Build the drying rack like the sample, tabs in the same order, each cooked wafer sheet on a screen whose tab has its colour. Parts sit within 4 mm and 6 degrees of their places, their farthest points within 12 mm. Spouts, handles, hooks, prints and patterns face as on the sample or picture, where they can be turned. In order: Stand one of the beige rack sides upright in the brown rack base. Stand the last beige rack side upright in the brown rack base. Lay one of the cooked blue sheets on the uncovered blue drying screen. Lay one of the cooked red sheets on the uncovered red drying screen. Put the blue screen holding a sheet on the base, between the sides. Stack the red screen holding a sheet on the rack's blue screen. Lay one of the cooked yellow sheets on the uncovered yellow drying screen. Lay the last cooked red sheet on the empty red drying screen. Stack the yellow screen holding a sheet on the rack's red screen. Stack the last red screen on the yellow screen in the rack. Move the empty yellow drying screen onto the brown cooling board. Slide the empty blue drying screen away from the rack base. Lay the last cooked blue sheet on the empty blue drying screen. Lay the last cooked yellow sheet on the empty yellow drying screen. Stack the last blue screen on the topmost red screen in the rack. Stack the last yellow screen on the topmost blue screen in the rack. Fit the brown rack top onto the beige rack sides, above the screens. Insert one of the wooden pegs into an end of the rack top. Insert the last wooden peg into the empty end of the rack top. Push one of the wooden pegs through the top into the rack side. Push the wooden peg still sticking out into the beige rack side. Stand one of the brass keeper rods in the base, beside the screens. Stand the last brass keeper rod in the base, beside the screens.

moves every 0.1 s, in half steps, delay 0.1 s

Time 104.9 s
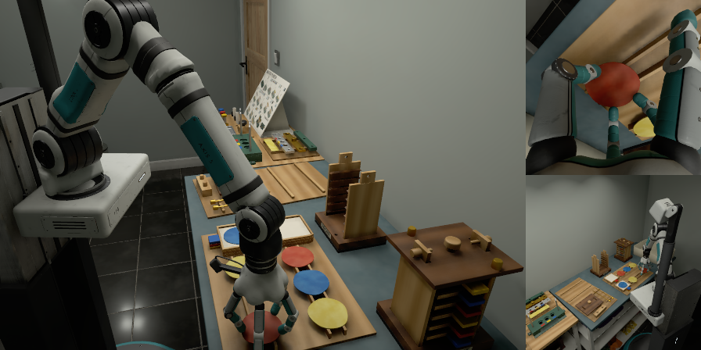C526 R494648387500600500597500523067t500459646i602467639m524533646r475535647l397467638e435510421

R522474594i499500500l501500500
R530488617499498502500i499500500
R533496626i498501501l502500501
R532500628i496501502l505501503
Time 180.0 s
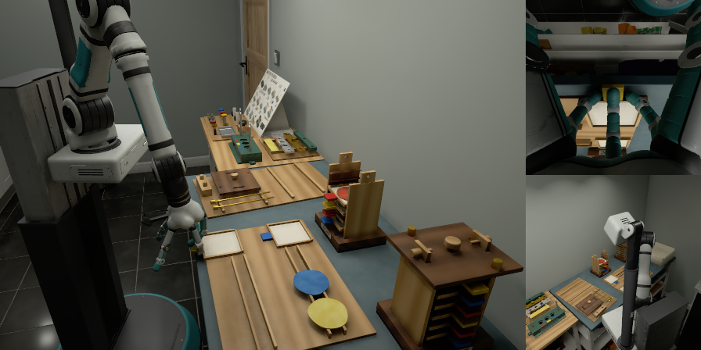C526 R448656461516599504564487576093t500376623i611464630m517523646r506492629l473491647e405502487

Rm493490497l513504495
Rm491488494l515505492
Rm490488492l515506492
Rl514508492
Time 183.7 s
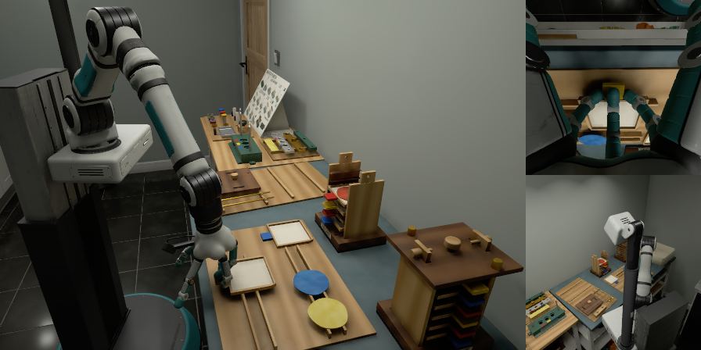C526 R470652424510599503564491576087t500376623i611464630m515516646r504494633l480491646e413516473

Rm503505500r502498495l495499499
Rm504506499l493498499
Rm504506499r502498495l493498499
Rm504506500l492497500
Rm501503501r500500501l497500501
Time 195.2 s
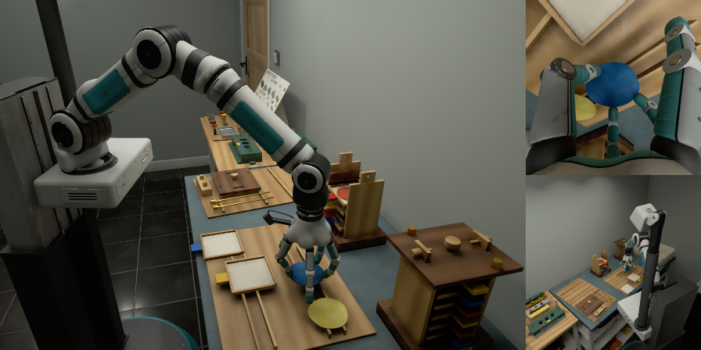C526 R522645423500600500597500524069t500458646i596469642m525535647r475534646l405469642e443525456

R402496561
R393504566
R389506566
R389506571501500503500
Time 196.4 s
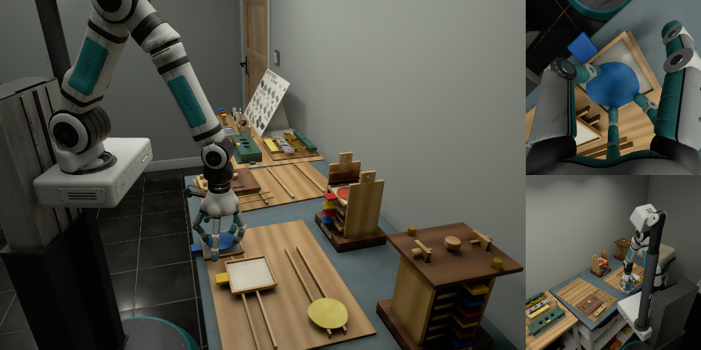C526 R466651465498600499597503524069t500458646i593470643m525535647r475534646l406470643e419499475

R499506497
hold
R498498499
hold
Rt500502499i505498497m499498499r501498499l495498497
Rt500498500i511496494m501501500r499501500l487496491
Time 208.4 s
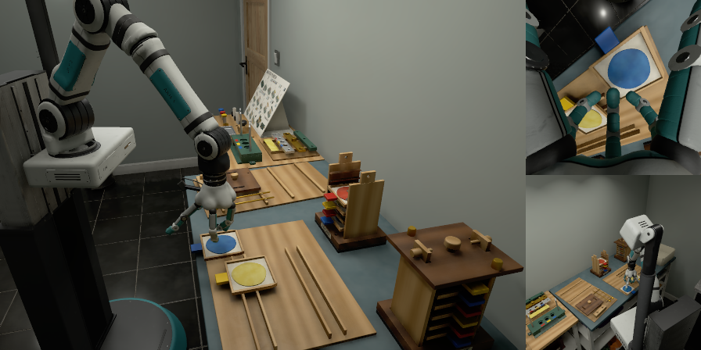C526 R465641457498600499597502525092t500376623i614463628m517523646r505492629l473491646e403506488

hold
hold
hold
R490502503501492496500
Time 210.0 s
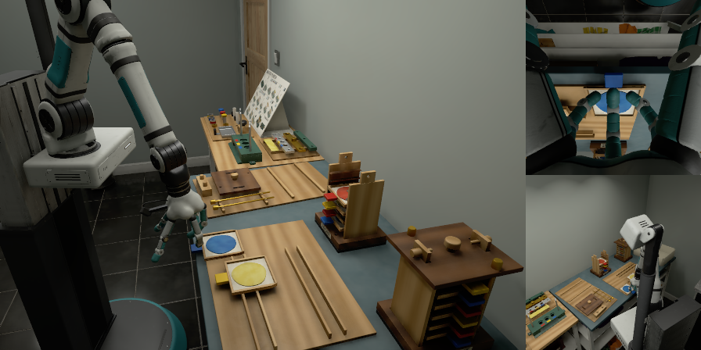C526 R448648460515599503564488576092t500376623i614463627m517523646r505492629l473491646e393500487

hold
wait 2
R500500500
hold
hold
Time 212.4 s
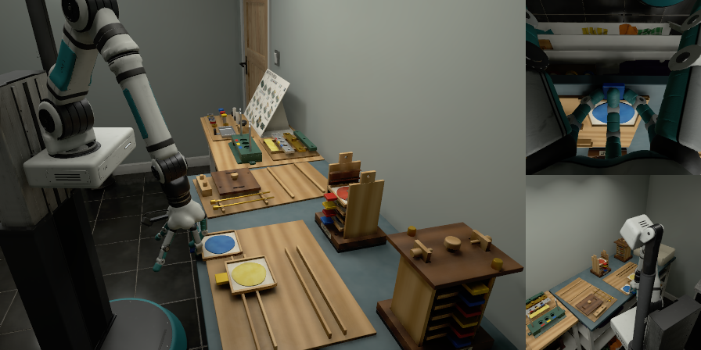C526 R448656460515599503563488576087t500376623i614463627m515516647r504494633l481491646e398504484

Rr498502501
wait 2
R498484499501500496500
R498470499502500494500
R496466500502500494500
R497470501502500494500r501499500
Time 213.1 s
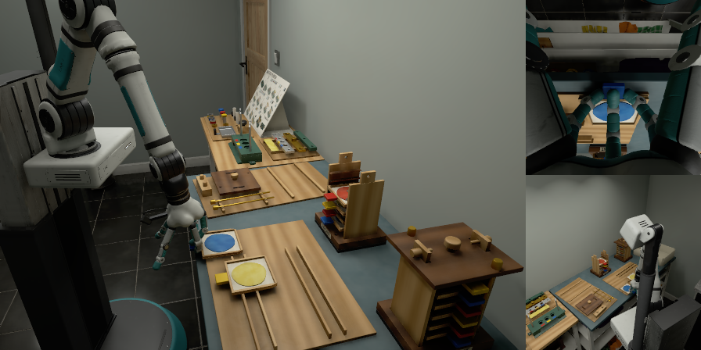C526 R448654460517598504563486576086t500376623i614463627m515516647r503495633l481491646e396502484

R500480500r502498501
R498492499501500498500r503497500
hold
hold
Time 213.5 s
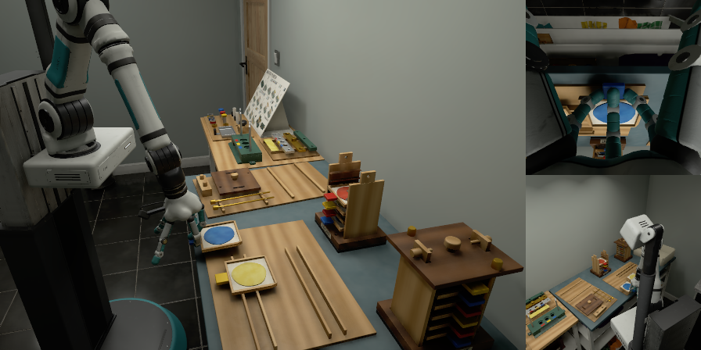C526 R448649460520598505563483576087t500376623i614463627m515516647r505493633l481491646e392500486

R499494502499500502500r499501501
R499486502499500504500
R506478500498500506500
R516472502497500507500
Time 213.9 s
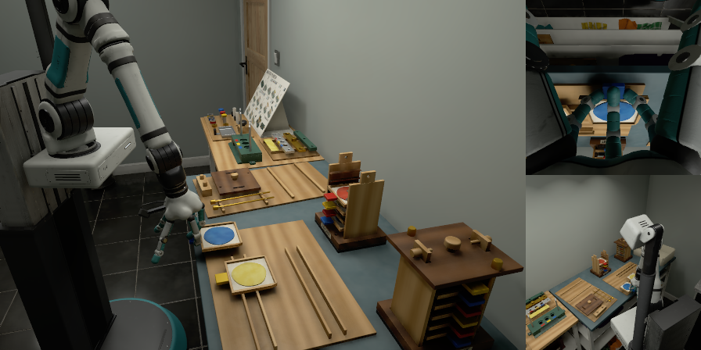C526 R448648460518598505563485576089t500376623i614463627m515516647r506492632l481491646e392500487

R539466504498500506500
R558464505
R571464506
R573464506
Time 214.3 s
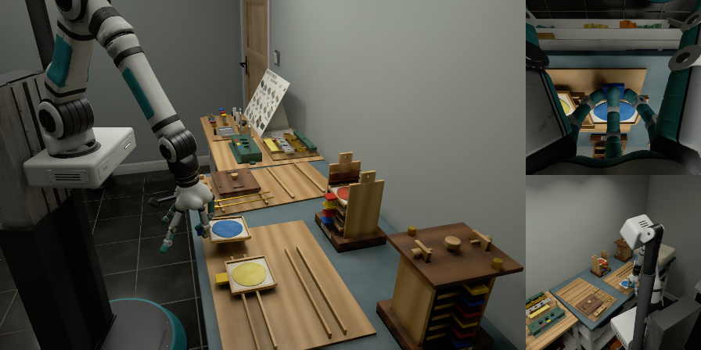C526 R456641461514599503564488576089t500376623i614463627m515516647r506492632l480491646e393499490

R572462508
R569462510
R569462510500498500500
R570462508
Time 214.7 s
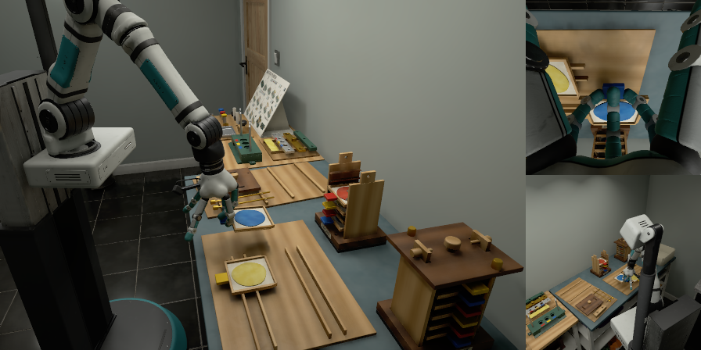C526 R472634463514599503564489576089t500376623i614463627m515516647r506492632l480491646e397501492

R572462508
R572462508
R570464508
R570462508
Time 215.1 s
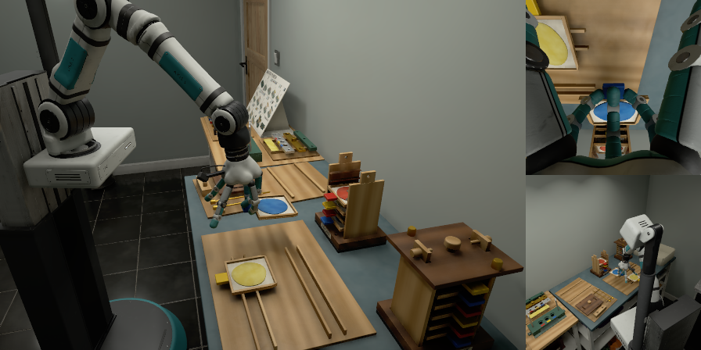C526 R488626465514599503563489577089t500376623i614463627m515516647r506492632l480491646e402504493

R569462510
R567466509
R562476511
R556488511
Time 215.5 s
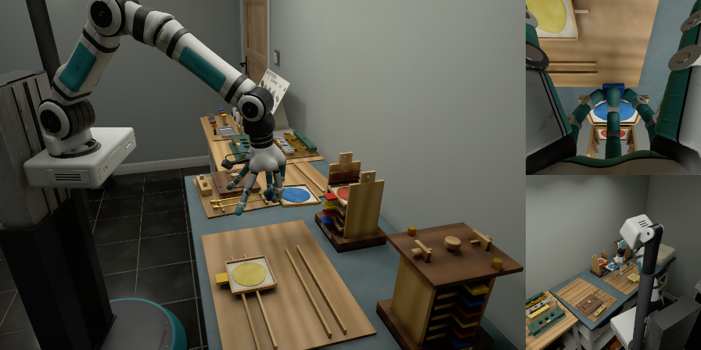C526 R503619467514599503563489577089t500376623i614463627m515516647r506492632l480491646e409508493

R544496508
R529500507
R514500503
hold
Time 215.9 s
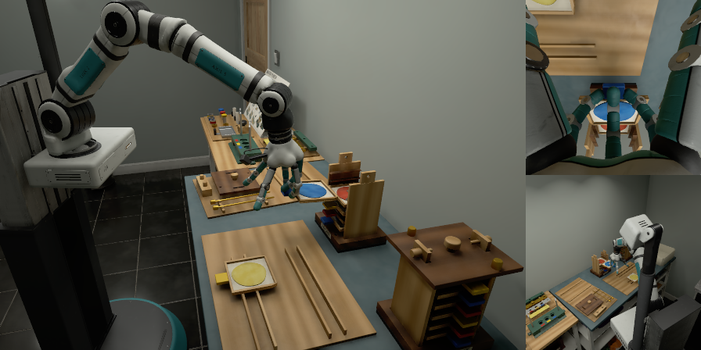C526 R513617469514599503563489577089t500376623i614463627m515516647r506492632l480491646e415514494

hold
hold
hold
hold
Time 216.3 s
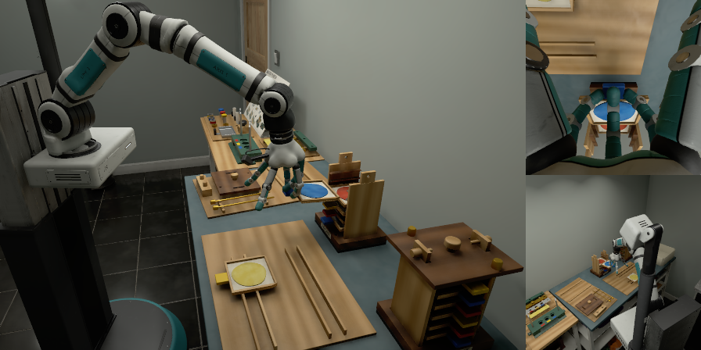C526 R514618469514599503563489577089t500376623i614463627m515516647r506492632l480491646e415514494

R498498499502500494500
R498498499502500490500
R498498499502500490500
R497500501503502493500
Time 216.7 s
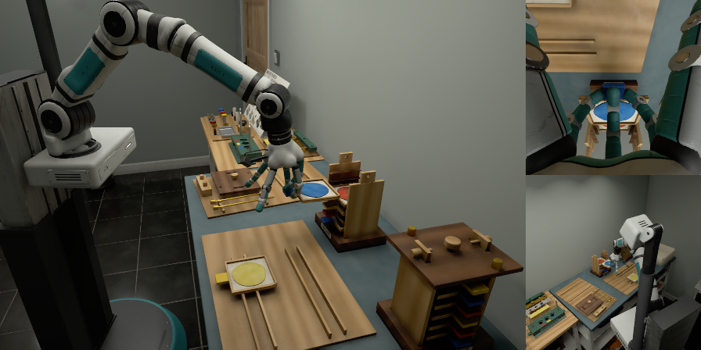C526 R514618469518598504563485577089t500376623i614463627m515516647r506492632l480491646e414513494

hold
hold
hold
R508496501498498499500
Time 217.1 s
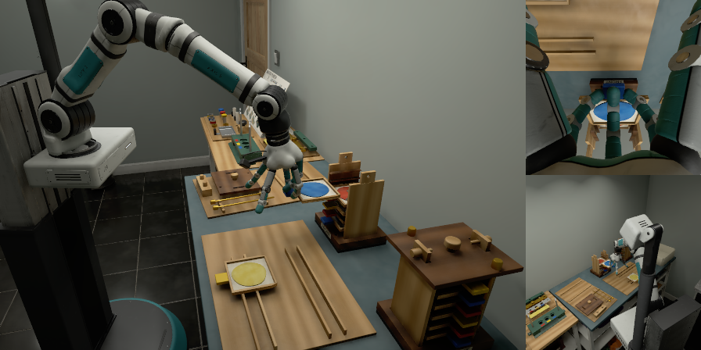C526 R514618469520598505563483576089t500376623i614463627m515516647r506492632l480491646e413512493

R520496503
R528498506
R529500507
R531498508501500498500
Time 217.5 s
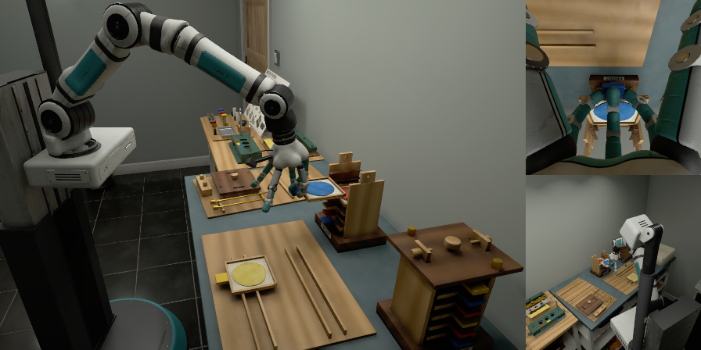C526 R519618471520598504562484577089t500376623i614463627m515516647r506492632l480491646e416514494

R533498508
R543498510
R553498514
R558498516
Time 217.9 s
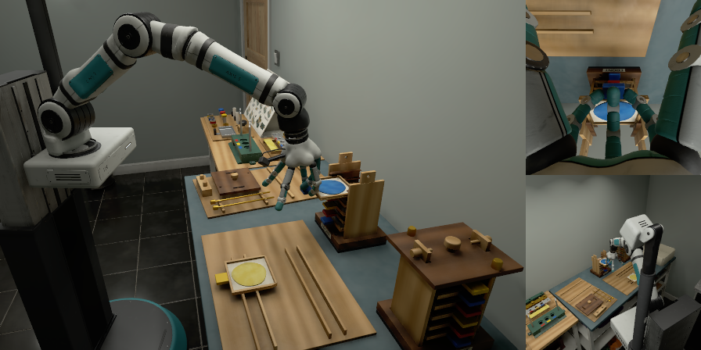C526 R528618473521598505562483577089t500376623i614463627m515516647r506492632l480491646e421520494

R557498513
R547500512
R537500510
R524502505
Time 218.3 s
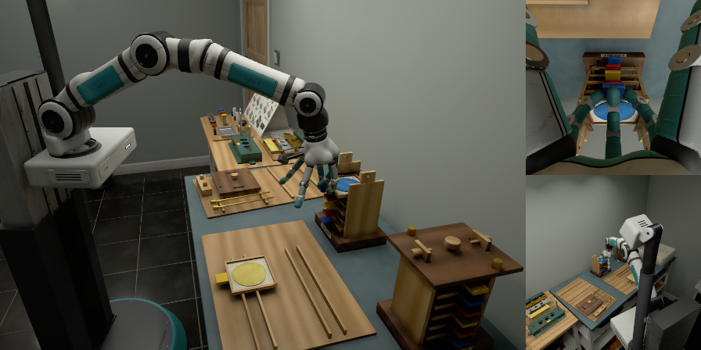C526 R539618476521598505562483577089t500376623i614463627m515516647r506492632l480491646e429531495

R515504501
hold
hold
hold
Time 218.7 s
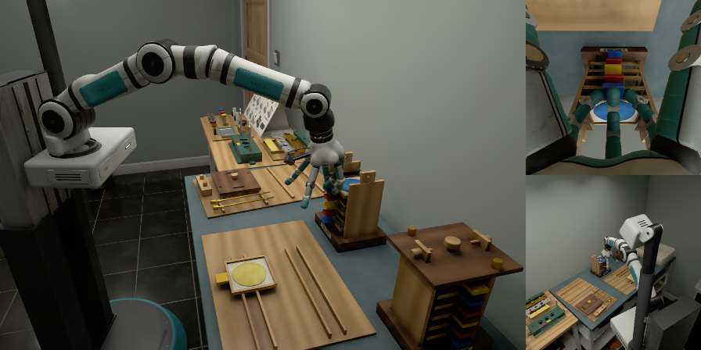C526 R542619477521598505562483577089t500376623i614463627m515516647r506492632l480491646e432536495

hold
hold
R496498499
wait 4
R500498500
hold
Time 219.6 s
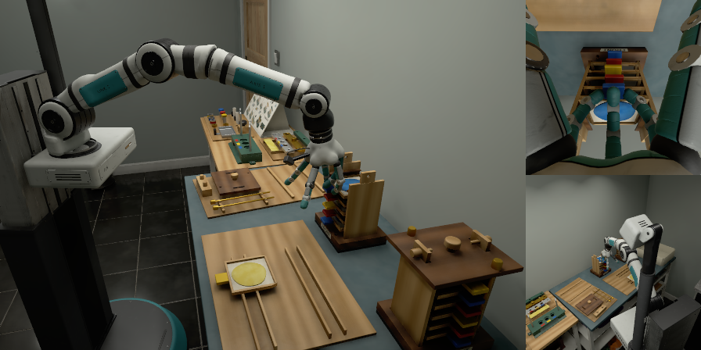C526 R542619476521598505562483576089t500376623i614463627m515516647r506492632l480491646e431535495

R501498498
hold
hold
hold
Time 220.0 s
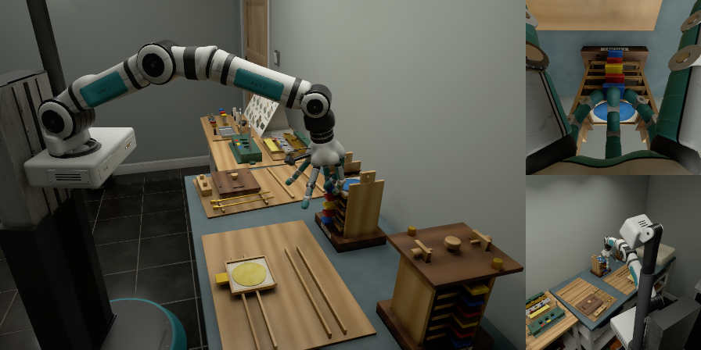C526 R543619476521598505562483577089t500376623i614463627m515516647r506492632l480491646e432536495

Rm503505500r499501498l494498500
Rm504506499r497504500l493498499
Rm505506499r496505501l493498499
Rm504506500r499501499l493498500
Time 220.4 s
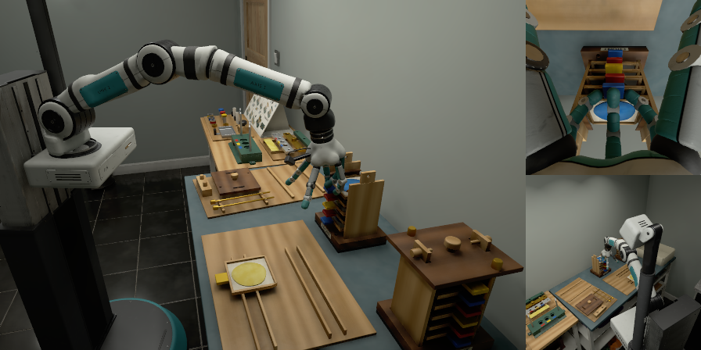C526 R543619476521598505562483576090t500376623i614463627m518520646r505494631l476490645e432536495

Rm500503501r501498499l497500501
Rm498501501r502497498l499501501
Rr502498499l501502501
Rm498499500
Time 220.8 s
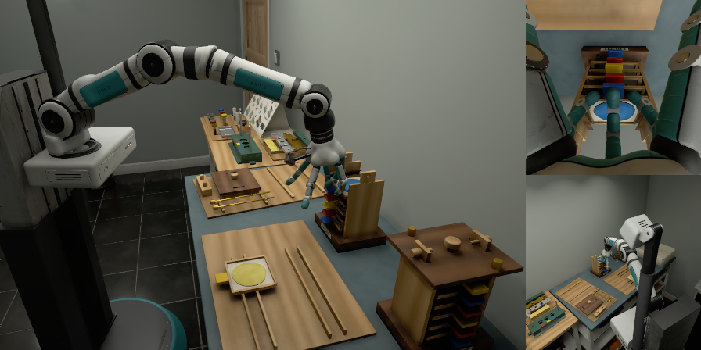C526 R543619476521598505562483577093t500376623i614463627m519523647r505493630l472490646e432536495

hold
hold
R486494497
R474490494
R459488491
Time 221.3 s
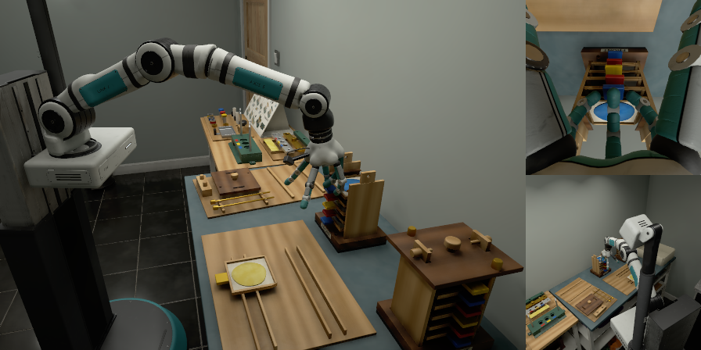C526 R541619476521598505562483577092t500376623i614463627m517523647r506493630l473491646e431535495

R448494484500498500500
R450520474501488496500
R462548466504478491500
R478570462507470488500
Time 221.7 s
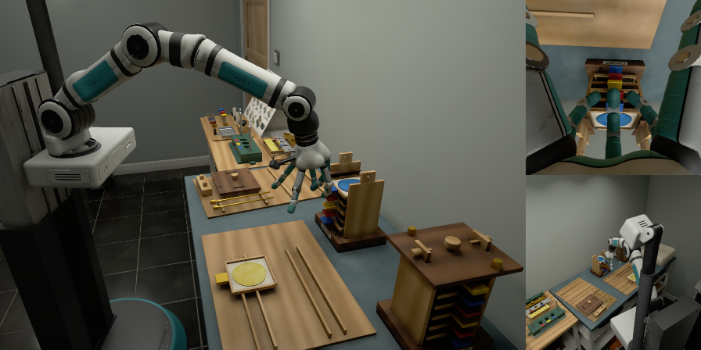C526 R532621472523597507557481580092t500376623i614463627m517523647r506493630l473491646e425526493

R492578460508466486500
R502576467505470487500
R510564478504478489500
R520546493502488494500
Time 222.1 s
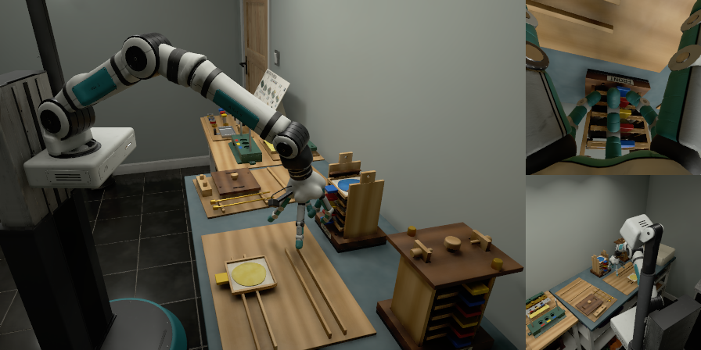C526 R531635465529594516538473589092t500376623i614463627m517523647r506493630l473491646e426531486

R523534502501496498500
R523526507
R519520505
R510510502
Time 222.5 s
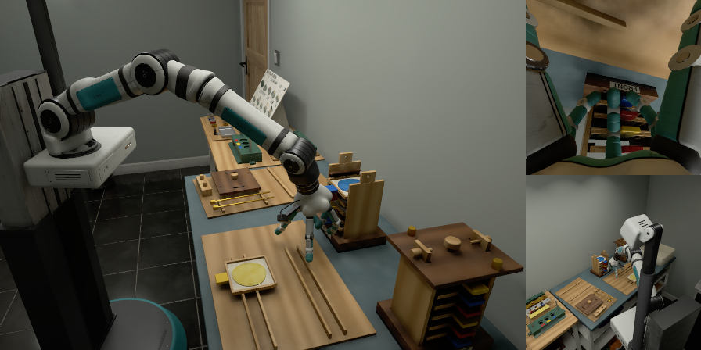C526 R536644465530594519532471590092t500376623i614463627m517523647r506493630l473491646e431541484

hold
R497496501
hold
hold
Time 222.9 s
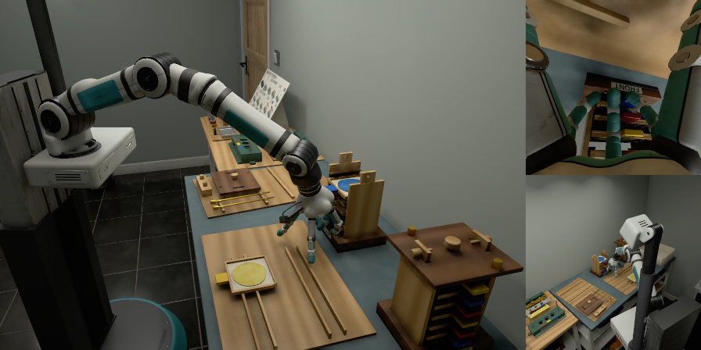C526 R538646465530594519532472590092t500376623i614463627m517523647r506493630l473491646e432543484

hold
R502498501
R506498502
R507498503
R506498502
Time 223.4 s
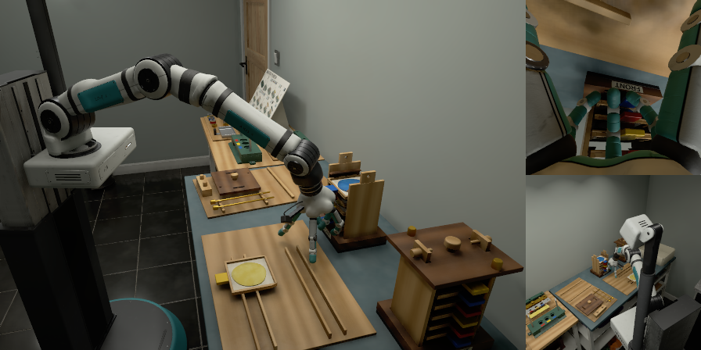C526 R539646465530594519532472590092t500376623i614463627m517523647r506493630l473491646e432544484

hold
R500498500
hold
hold
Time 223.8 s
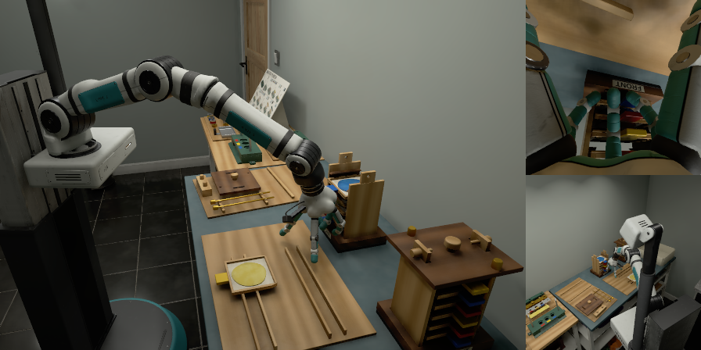C526 R540646466530594519532472590092t500376623i614463627m517523647r506493630l473491646e433545484

hold
R499496502
hold
R500498500
R500498500
hold
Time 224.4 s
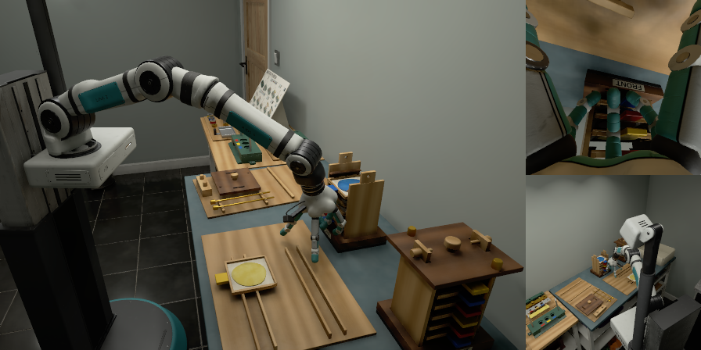C526 R540646466530594519532472590092t500376623i614463627m517523647r506493630l473491646e433545484

hold
R484496498
R470492495
R459478491
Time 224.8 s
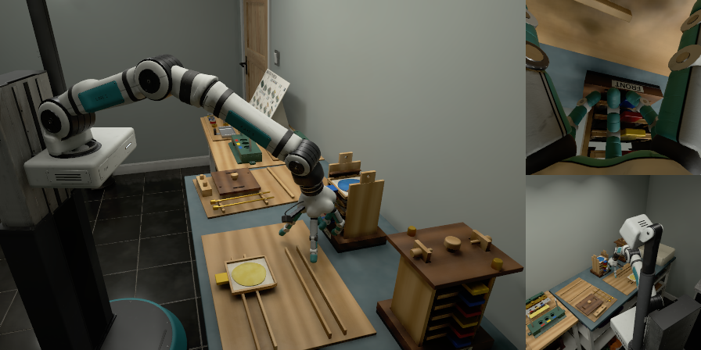C526 R538646466530594519532472590092t500376623i614463627m517523647r506493630l473491646e432544484

R453466488
R459460491
R469466492
R484480496500498500500
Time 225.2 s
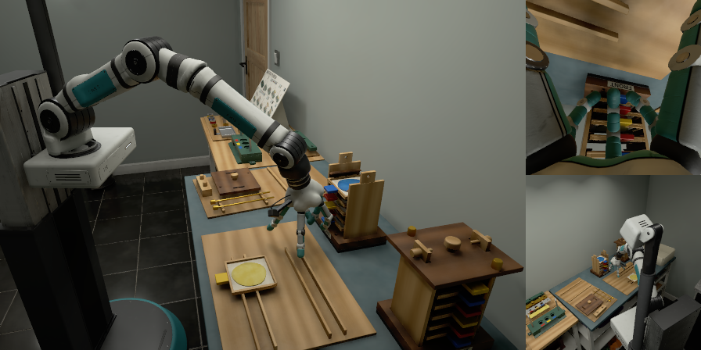C526 R530639463531593519532471590092t500376623i614463627m517523647r506493630l473491646e427533484

R494492500
hold
hold
hold
R498492499e503496499
